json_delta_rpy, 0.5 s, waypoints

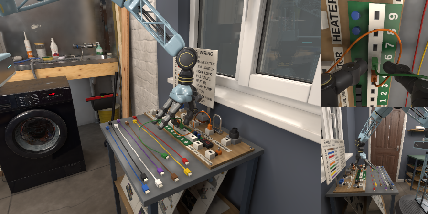R 778 -35 68, -5 2 -100, -100 -4 5, 26, tips 0 -24 176, 30 125 157, 0 25 178, -30 122 159. Base. Camera 354 -707 447, 40 84 -36, 90 -44 -2

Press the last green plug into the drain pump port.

{"arm": {"position": {"x": -7.0, "y": -6.9, "z": 95.8}, "rotation": {"roll": -0.5, "pitch": -0.3, "yaw": 0.0}, "grip": 0.13, "thumb": {"thumb_x": 0.0, "thumb_y": 3.1, "thumb_z": -1.0}, "index": {"index_x": 0.0, "index_y": -1.4, "index_z": 1.3}, "middle": {"middle_x": 0.0, "middle_y": -4.5, "middle_z": -1.2}, "ring": {"ring_x": 0.0, "ring_y": 1.8, "ring_z": -1.8}}, "base": {"forward": 0.2, "left": 0.0, "turn_left": 0.1}}
